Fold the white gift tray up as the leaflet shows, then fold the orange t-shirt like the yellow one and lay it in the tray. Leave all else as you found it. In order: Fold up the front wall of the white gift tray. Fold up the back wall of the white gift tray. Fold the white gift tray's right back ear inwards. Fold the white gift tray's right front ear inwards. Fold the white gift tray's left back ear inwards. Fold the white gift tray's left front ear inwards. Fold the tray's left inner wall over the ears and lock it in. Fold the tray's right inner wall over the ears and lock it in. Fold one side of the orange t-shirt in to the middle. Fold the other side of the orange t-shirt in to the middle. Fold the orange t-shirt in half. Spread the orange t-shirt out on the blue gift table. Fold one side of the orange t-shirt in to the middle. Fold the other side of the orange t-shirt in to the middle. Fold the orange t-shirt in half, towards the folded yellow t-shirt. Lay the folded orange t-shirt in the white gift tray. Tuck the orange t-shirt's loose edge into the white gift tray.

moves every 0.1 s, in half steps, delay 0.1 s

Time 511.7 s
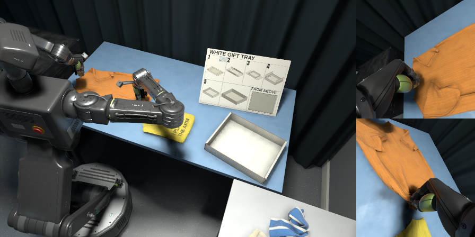C550 R453752494504599486470514594000t512543624i522550626m501552626r488547622l473549609e498689414 L373738522499599489496489401000t513453623i522447626m504449626r487450621l473447609e299669516

R504508511496510498500m504486493 L505526531502508501500t501499499i500504498m499502499
R503510512498510499500 L506526529503508499500t501502500i500502499m499501500
R501510512498508499500 L504528529501508498500i500502500
R501510512498508499500 L502526528501506498500t501502500
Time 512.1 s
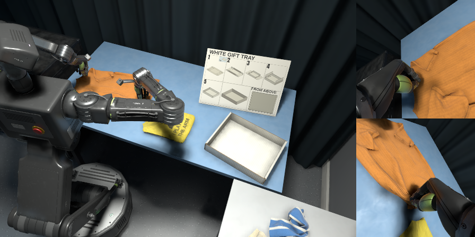C550 R454754497503599483478517596000t513544624i522550626m504553627r488547622l473549609e498690418 L375744529498599490489490401000t513453622i522448626m503449626r487450621l473447609e299673517

R501510512498508499500 L503528526503506499500
R504512511499508497500 L504528524503506499500
R503512508501508498500 L505526522503504499500
R501510507500508500500 L503526521503504499500
